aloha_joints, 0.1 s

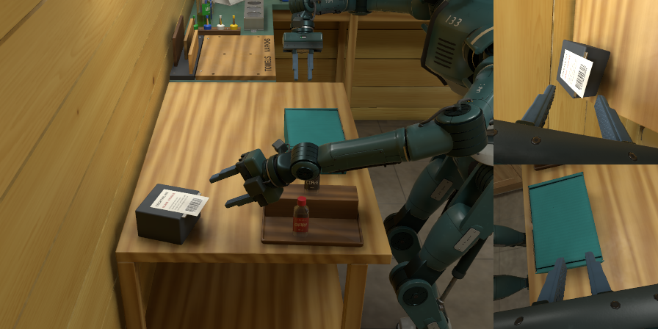R joints 73 52 -68 104 -76 74 -42, 457 -132 179, 0 57 -82, 100 0 0, 28. L joints 84 60 -103 74 -71 13 -108, 673 381 130, 82 -27 -51, -48 16 -86, 57. Torso joints 427. Base. Camera 629 1502 874, 0 -86 -52, -100 1 -1
[1.466, 1.040, -1.800, 1.285, -1.244, 0.222, -1.892, 0.52, 1.266, 0.905, -1.181, 1.812, -1.323, 1.293, -0.730, 0.25, 0.427, 0.000, 0.000, 0.000]

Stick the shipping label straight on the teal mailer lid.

[1.456, 1.029, -1.792, 1.272, -1.238, 0.221, -1.900, 0.52, 1.266, 0.905, -1.181, 1.812, -1.323, 1.293, -0.730, 0.25, 0.427, 0.000, 0.000, 0.000]
